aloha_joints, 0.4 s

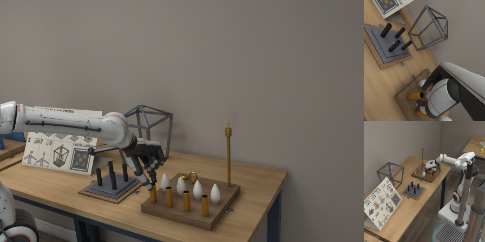R joints 18 -19 127 17 43 -84, 515 -87 84, 16 -28 -95, 86 51 0, 18, tips 22 39 176, 22 94 178, 9 62 105, -14 57 94, -30 55 85. Torso joints 377. Base. Camera -231 -965 680, 69 65 -31, 67 -74 -6
[0.319, -0.325, 2.221, 0.298, 0.750, -1.467, 0.13, 0.022, 0.039, 0.176, 0.022, 0.094, 0.178, 0.009, 0.062, 0.105, -0.014, 0.057, 0.094, -0.030, 0.055, 0.085, 0.377, 0.000, 0.000, 0.000]

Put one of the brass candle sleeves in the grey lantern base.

[0.318, -0.311, 2.262, 0.354, 0.691, -1.501, 0.07, 0.021, 0.044, 0.176, 0.022, 0.086, 0.178, 0.009, 0.062, 0.106, -0.014, 0.057, 0.094, -0.029, 0.055, 0.085, 0.377, 0.000, 0.000, 0.000]
